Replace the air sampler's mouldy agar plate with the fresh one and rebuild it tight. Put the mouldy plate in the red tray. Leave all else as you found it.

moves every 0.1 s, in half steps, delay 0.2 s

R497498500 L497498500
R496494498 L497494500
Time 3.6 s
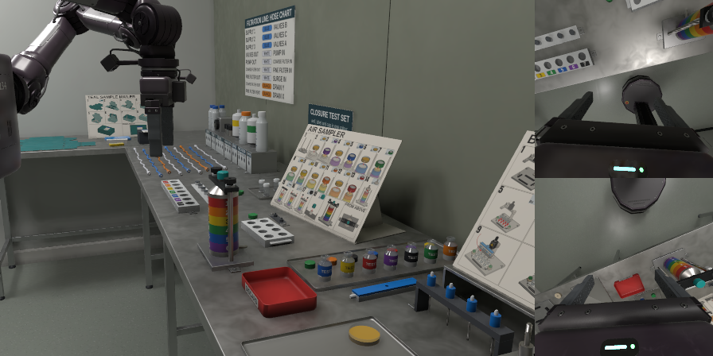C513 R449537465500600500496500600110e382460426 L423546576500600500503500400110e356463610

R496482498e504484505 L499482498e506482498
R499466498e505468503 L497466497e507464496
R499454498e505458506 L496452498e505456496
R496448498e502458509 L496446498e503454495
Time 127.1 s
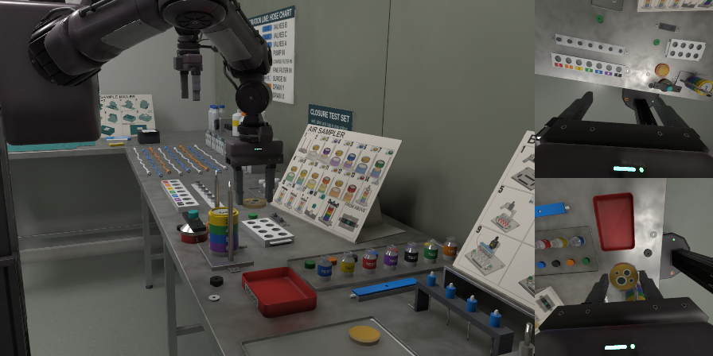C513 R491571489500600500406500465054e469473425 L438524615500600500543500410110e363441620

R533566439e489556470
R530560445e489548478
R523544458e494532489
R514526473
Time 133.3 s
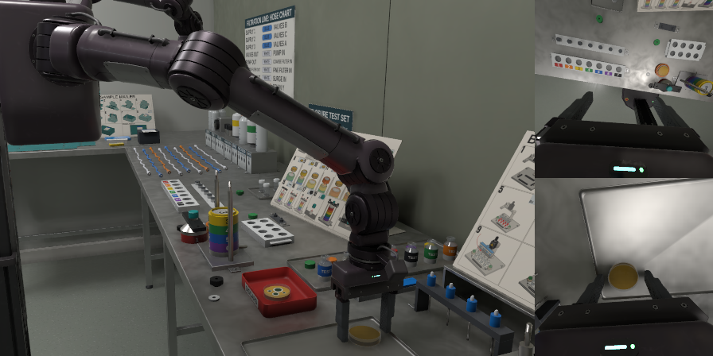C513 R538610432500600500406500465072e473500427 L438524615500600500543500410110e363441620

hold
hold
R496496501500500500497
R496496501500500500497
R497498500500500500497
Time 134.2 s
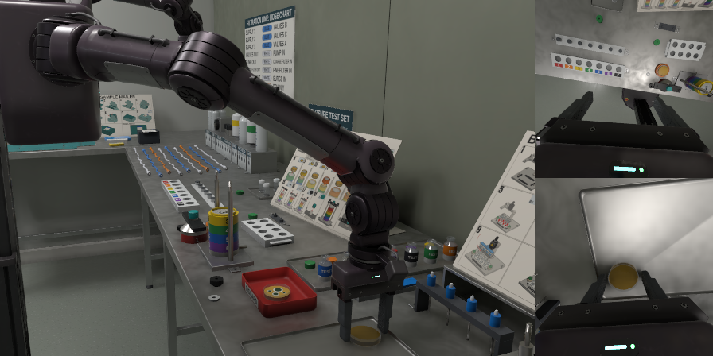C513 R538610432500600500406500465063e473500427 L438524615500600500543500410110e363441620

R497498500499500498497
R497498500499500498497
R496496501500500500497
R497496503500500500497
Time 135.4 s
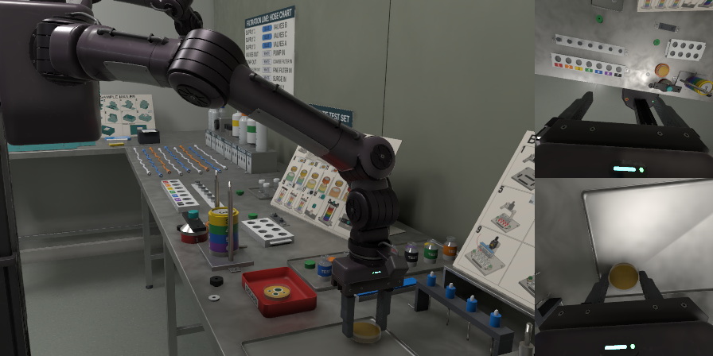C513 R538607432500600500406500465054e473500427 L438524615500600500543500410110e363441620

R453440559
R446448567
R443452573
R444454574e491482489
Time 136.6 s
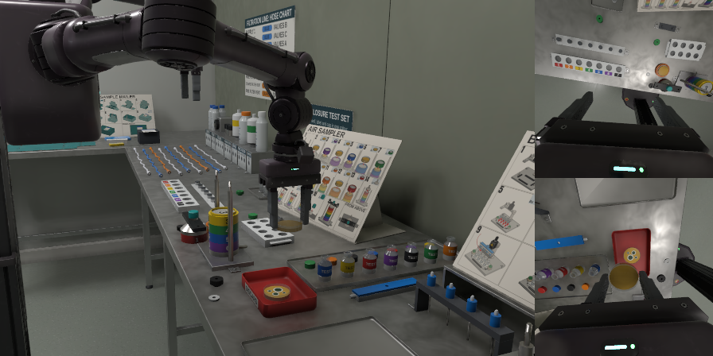C513 R506574476500600500406500465054e466487416 L438524615500600500543500410110e363441620

R443454573e520452543
R443456573e519444552
R443458573e519452554
R444462574e517456559
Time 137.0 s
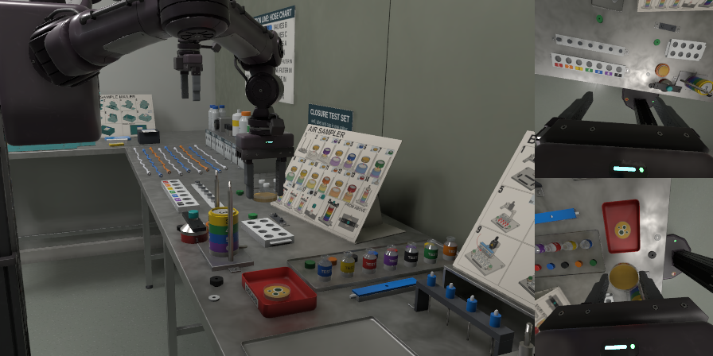C513 R494564492500600500406500465054e470477424 L438524615500600500543500410110e363441620

R441474577e516456570
R440484578e518466576
R438494579e519482580
R443508575e519494580
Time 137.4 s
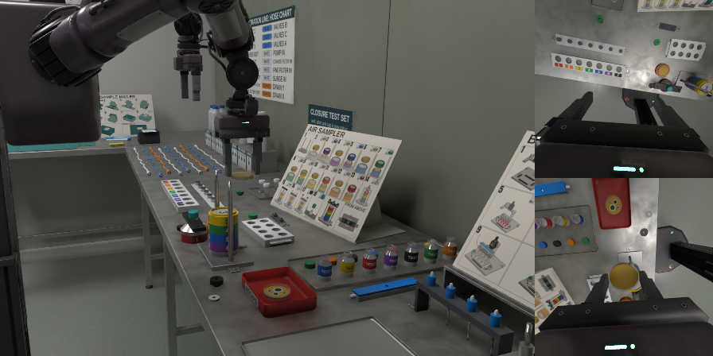C513 R481557509500600499406500465054e473466437 L438524615500600500543500410110e363441620

R458542553e521516566
R478572526e522536546
R494576508e520546528
R499566498e517544514
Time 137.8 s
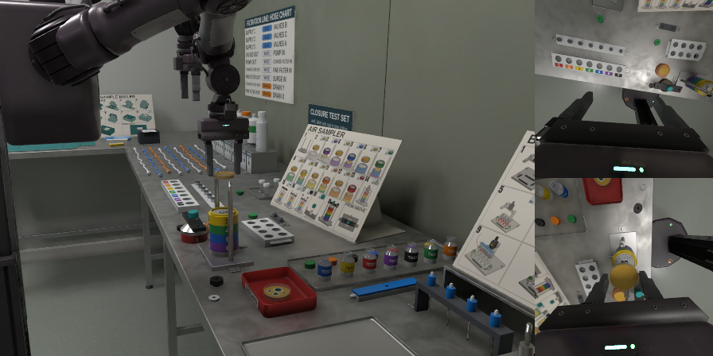C513 R470563523500600499406500465054e477464454 L438524616500600500543500410110e363441620

R499548496
R497530497
R497514497502500499500
hold
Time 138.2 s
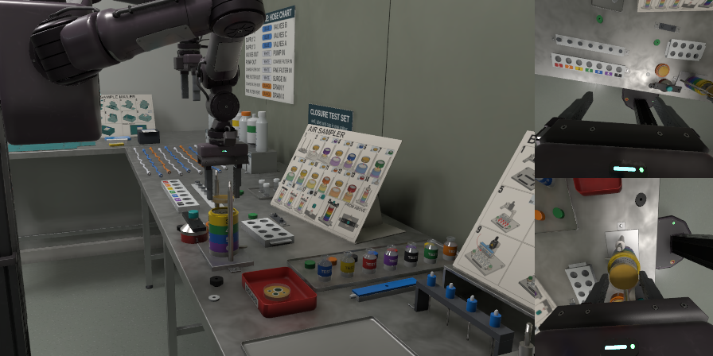C513 R470576524500600500406499465054e481473459 L438524615500600500543500409110e363441620

hold
hold
hold
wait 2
R500498497
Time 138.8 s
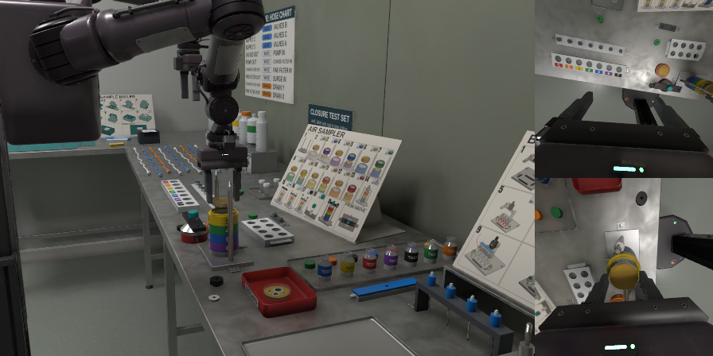C513 R470577524500600500406500465054e481474459 L438524615500600500543500410110e363441620

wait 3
R499502498
R497506497
R497510497
R497510497
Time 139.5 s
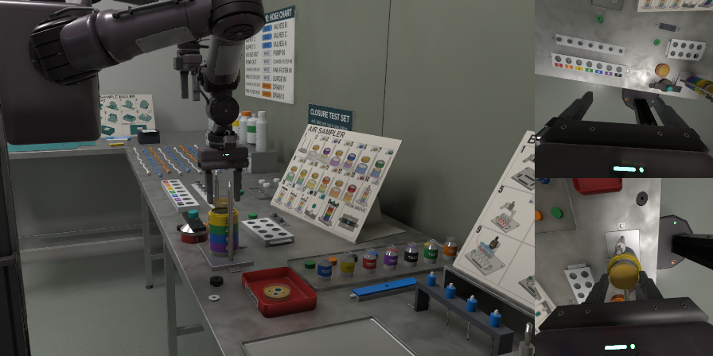C513 R471578524500600500406500465054e481475458 L438524615500600500543500410110e363441620

R499510498
R499510498
R497510497
R497510497
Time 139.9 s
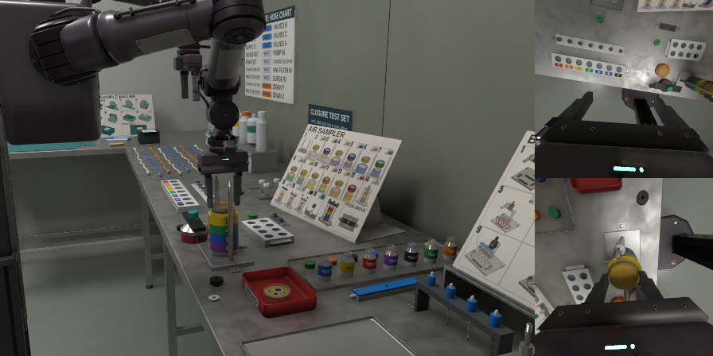C513 R471580523500600500406500465054e482476459 L438524615500600500543500410110e363441620

R499510498
hold
hold
R499500498500500500518
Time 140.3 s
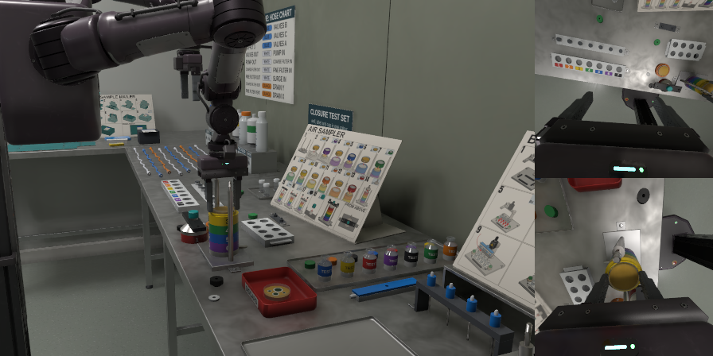C513 R470583523500600500406500465054e482477459 L438524615500600500543500410110e363441620

hold
hold
hold
hold
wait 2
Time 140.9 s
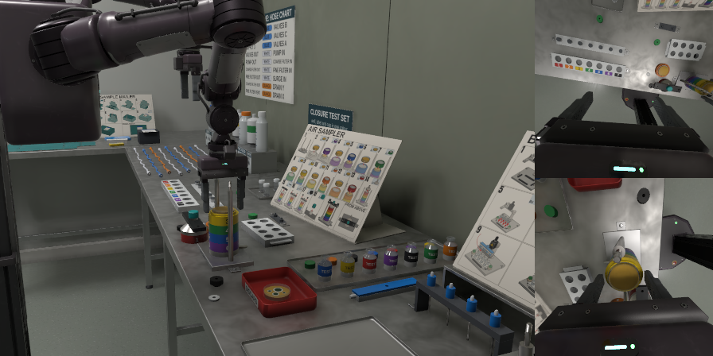C513 R470583523500600500406500465072e482478460 L438524615500600500543500410110e363441620

hold
R499480498
R497458500500498500518
R496440508500490500500
R494430518500480500500e488458510
R493430529500472500500
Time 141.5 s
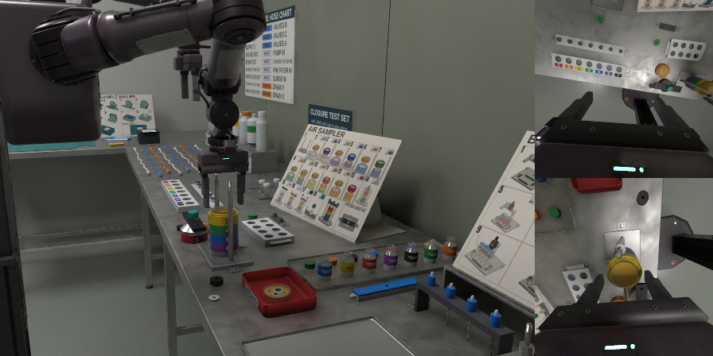C513 R470578524500600500407500464072e481475458 L438524615500600500543500410110e363441620

R491436536500466500500
R490450539500464500500
R494468536500464500500
R494482534500466500500
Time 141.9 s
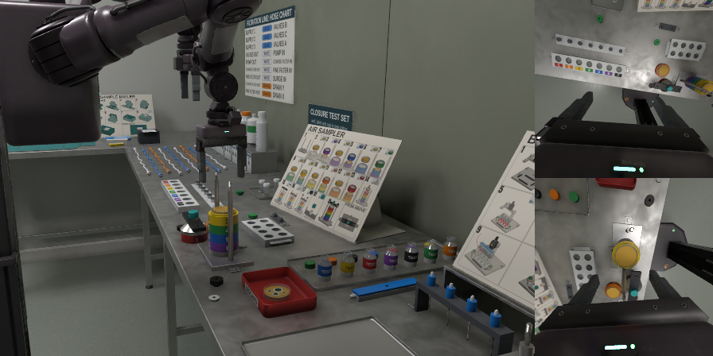C513 R469563530500600500416500446090e479466461 L438524615500600500543500410110e363441620

R494488531500466500500
R493492532500464500500
R490496532502464499500e490488539
R493498532502466499500
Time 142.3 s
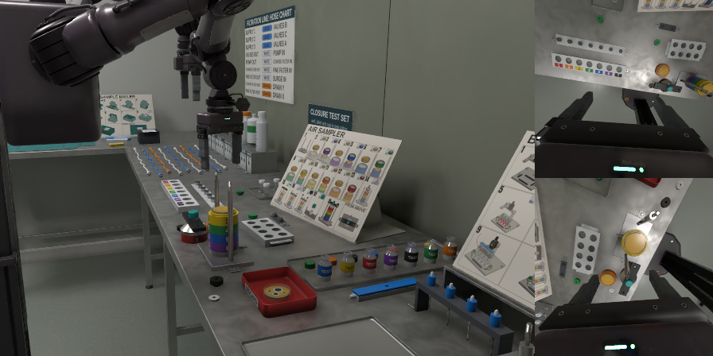C513 R468558538500600500434500425090e477463469 L438524616500600500543500410110e363441620

R494500534500466500500
R493502532500464500500
R493500532500464500500
R494502531500466500500
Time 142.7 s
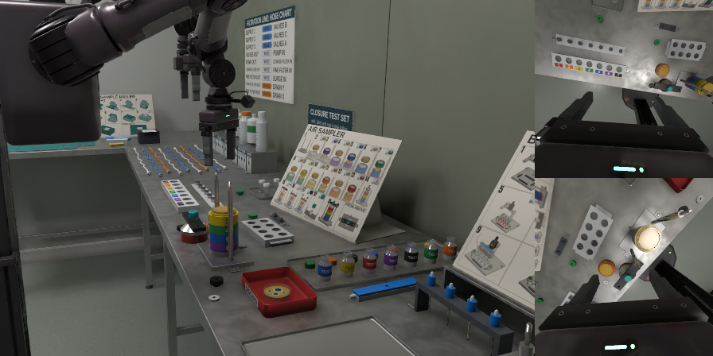C513 R467558546500600500457500410090e475461477 L438524615500600500543500410110e363441620

R493508529502466499500
R491520530502466499500
R491534533500466500500
R494560534501468502500e492528553
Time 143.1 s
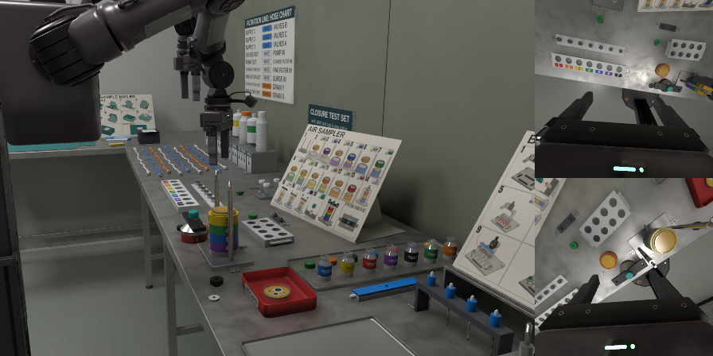C513 R465559554500600500483500401090e473460485 L438524616500600500543500410110e363441620

R495584532500470500500
R494594528502470499500
R493596526502472499500
R495592525502474499500
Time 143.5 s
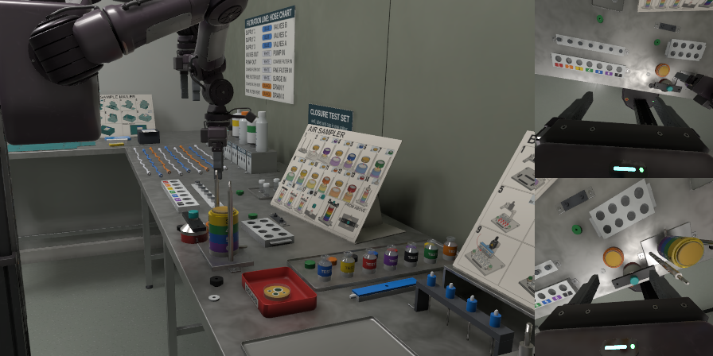C513 R464572562500600499509499400090e471466497 L438524616500600500543500410110e363441620

R495584522503476500500
R497562515503482500500e493558526
R496540508502488499500e500548510
R497520503502494499500e501528504
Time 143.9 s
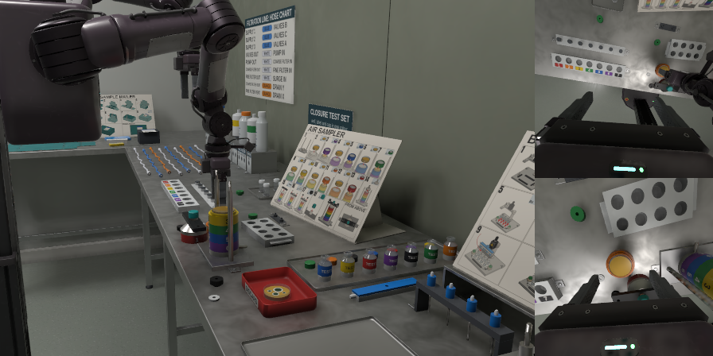C513 R463593568500600500529500404090e469479507 L438524616500600500543500410110e363441620

Re500512503
hold
hold
R499516496e503522500
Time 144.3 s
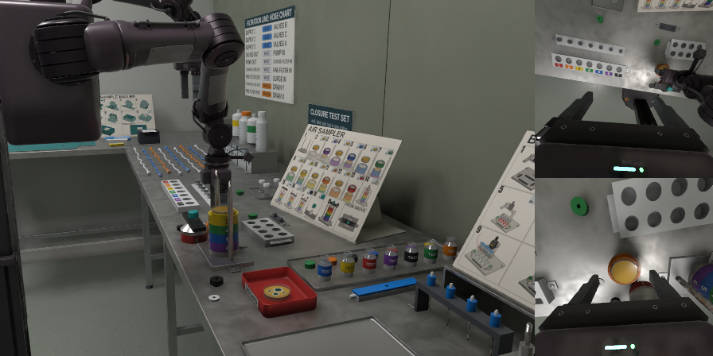C513 R463599570500600500535500406090e469486508 L438524615500600500543500409110e363441620

R499534496e503542500
R499542496e497544505 Le505504496
R497542497
R499534498
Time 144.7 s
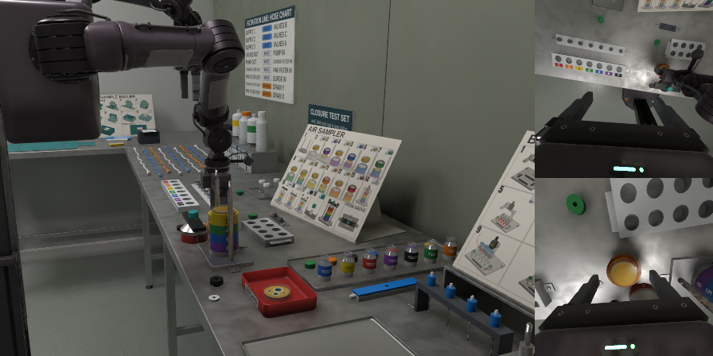C513 R463603570500600500535500406090e470490508 L438524616500600500543500410110e363441620

R499524496
R500512497500500500500
hold
hold
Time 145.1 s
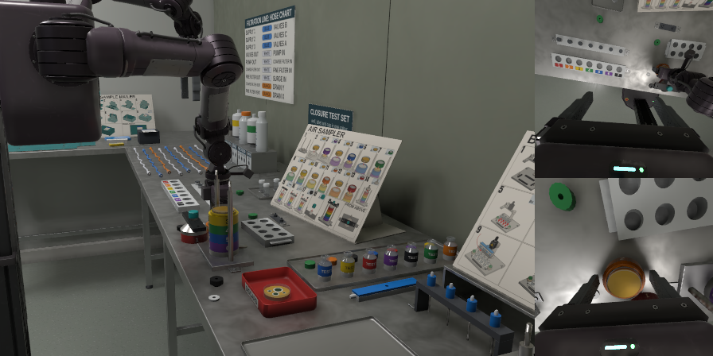C513 R463611569500600500535500406090e469496509 L438524616500600500543500410110e363441620

R497496497500500500460
R497496497500500500460
R499498498500500500460
hold
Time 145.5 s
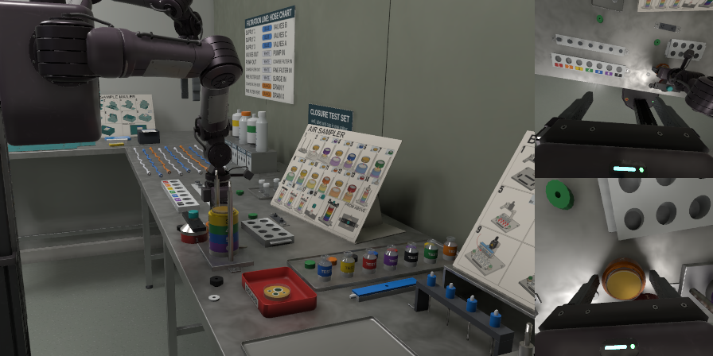C513 R462611569500600500535500406090e468497510 L438524616500600500543500410110e363441620

hold
R499498496502500499460
R499498496502500499490
R500500497500500500490
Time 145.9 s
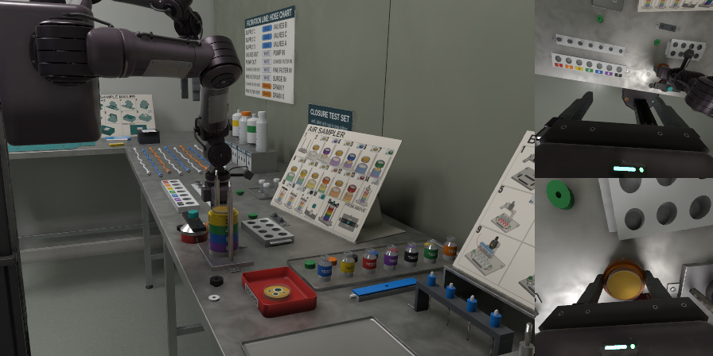C513 R462611570500600500535500406071e468497510 L438524616500600500543500410110e363441620

R500500497500500500490
hold
hold
hold
hold
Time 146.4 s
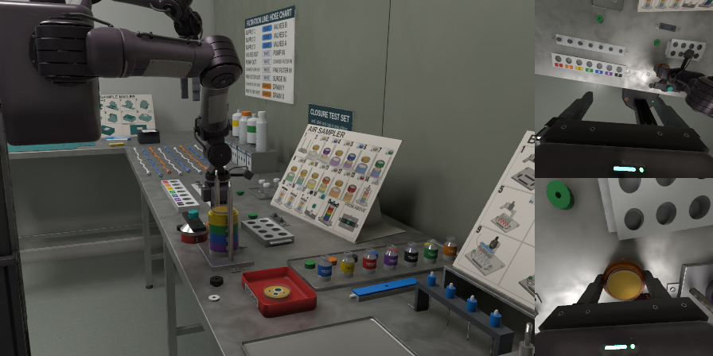C513 R463611569500600500535500406071e468497510 L438524616500600500543500410110e363441620

hold
R500480497
R500456497
R499432493500496500500
R499416486500492500500
R501412476500480500500
R502416467498470501500
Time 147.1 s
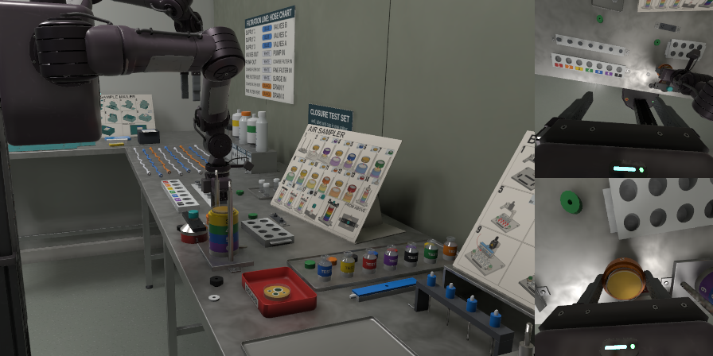C513 R463603569500600500536500407071e470491507 L438524616500600500543500410110e363441620

R504418463498466501500e506432466
R505420462500466500500
R505420462500466500500
R505420462498464501500
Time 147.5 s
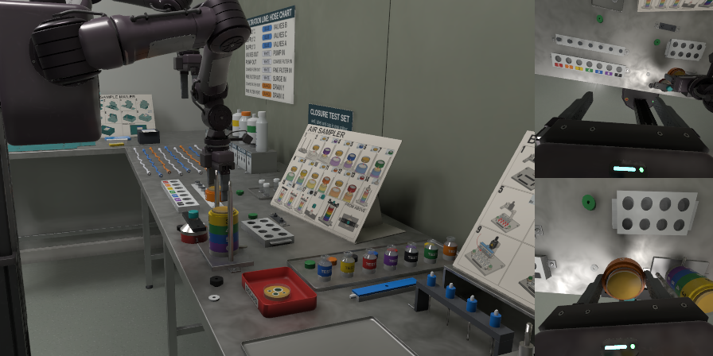C513 R464584563500600500554500416071e473476499 L438524615500600500543500410110e363440620

R505422459498464501500
R504428458500466500500
R505446459500466500500
R505468462500466500500e491468466
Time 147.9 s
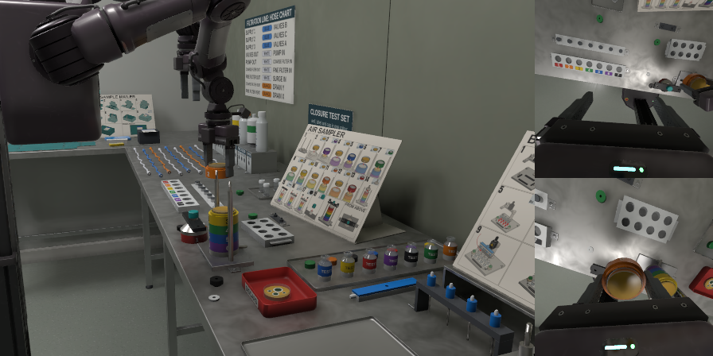C513 R465566555500600500575500434071e473462488 L438524616500600500543500410110e363440620

R504482463498466501500
R505488465500464500500
R505494465500466500500
R504498463500466500500
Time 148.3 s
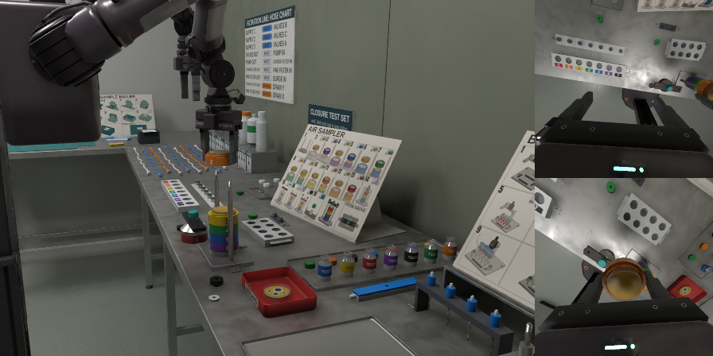C513 R466558547500600500590500456071e471455479 L438524615500600500543500409110e363441620

R505498462500466500500
R505498462500466500500
R504498461500466500500
R505498462500466500500
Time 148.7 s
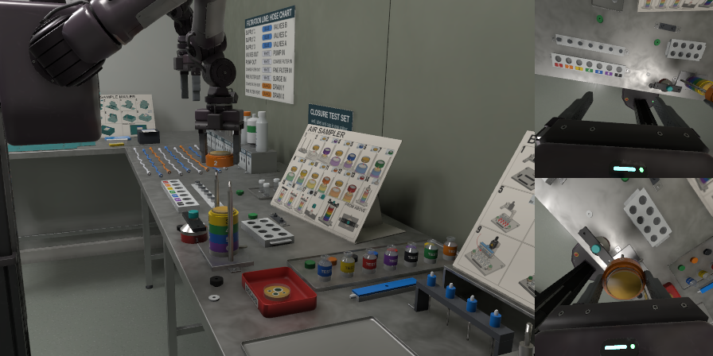C513 R468557539500600500598500482071e471452472 L438524616500600500543500410110e363441620

R505498462500466500500
R505500462500466500500
R505502465499464498500
R504510471499466498500
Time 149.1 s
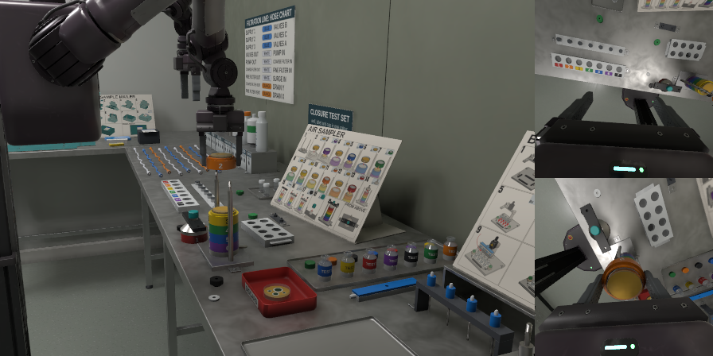C513 R469557531500600500600500509071e470450465 L438524615500600500543500410110e363441620

R502534475500476500500e518528490
R502558480500488500500e535556495
R501568489500496500500e535562505
R499562496
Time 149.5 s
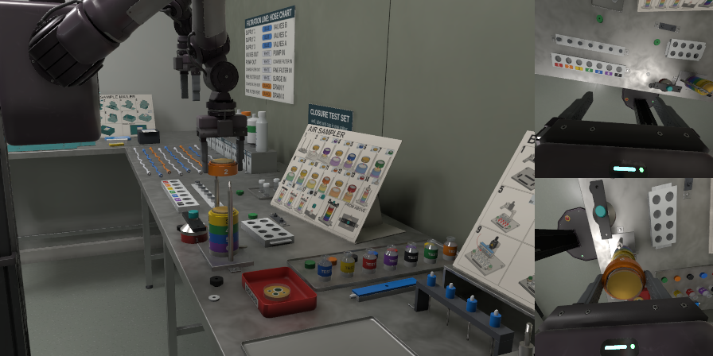C513 R470561525500600500595500533071e472452460 L438524615500600500543500410110e363441620

R497546497
R496530498
R496512498
R499502498
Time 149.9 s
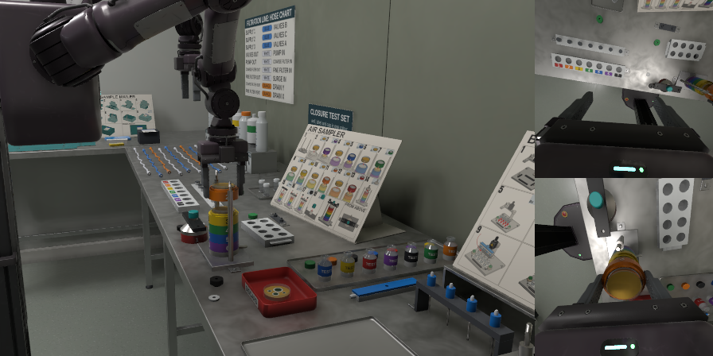C513 R471575523500600500594500534071e477463462 L438524615500600500543500409110e363441620

hold
hold
hold
R497502497
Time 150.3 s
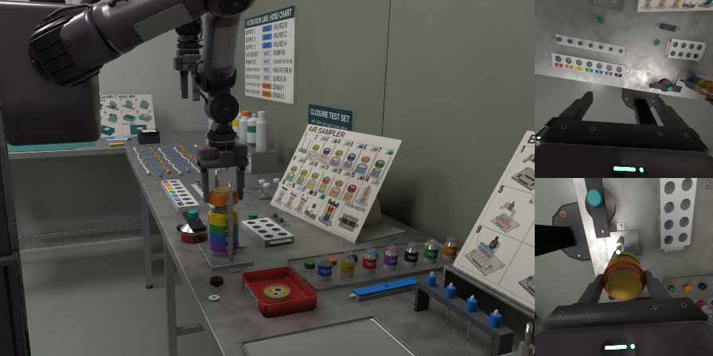C513 R470577524500600500594500534071e478464463 L438524615500600500543500410110e363441620

R496508498
R496510498e507518502
R499508498e509520498
R500508497e507516499
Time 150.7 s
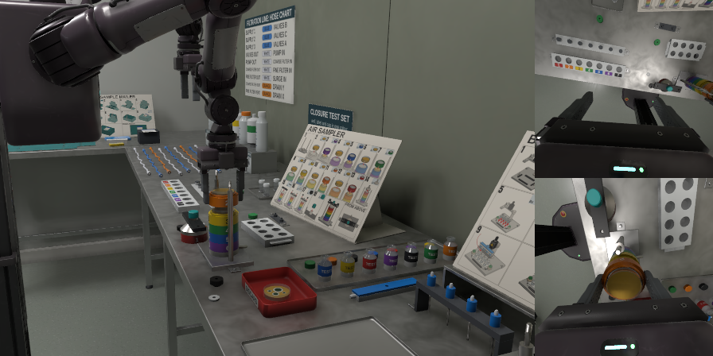C513 R470578524500600500594500534071e478464463 L438524615500600500543500410110e363441620

R499510498e506514501
R499510498e504514502
R499510498e504512502
R499508498
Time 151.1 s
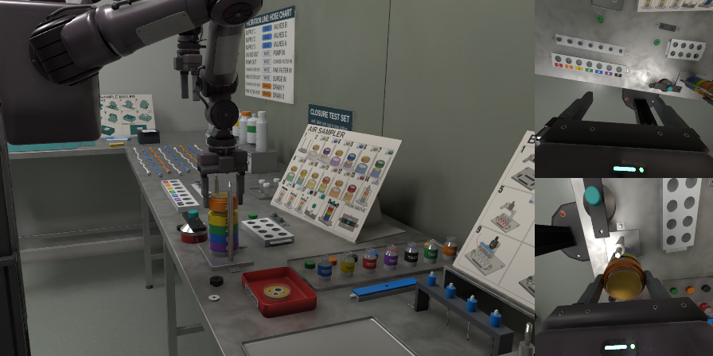C513 R470580524500600500594500534071e479468463 L438524615500600500543500410110e363441620

R499508498
R497508497500498500500
R497504497
hold
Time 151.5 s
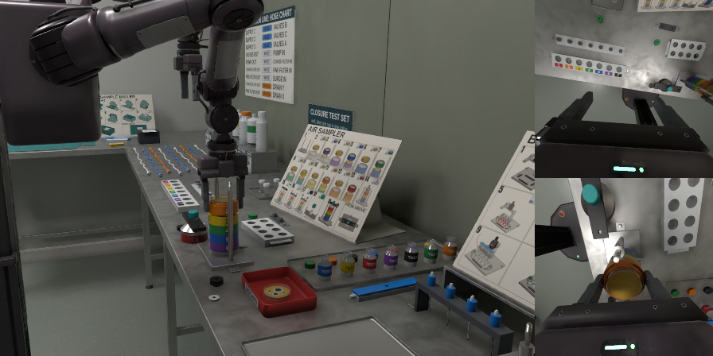C513 R470583524500600500594500534071e480470464 L438524615500600500543500410110e363441620

hold
R499500498500500500519
hold
hold
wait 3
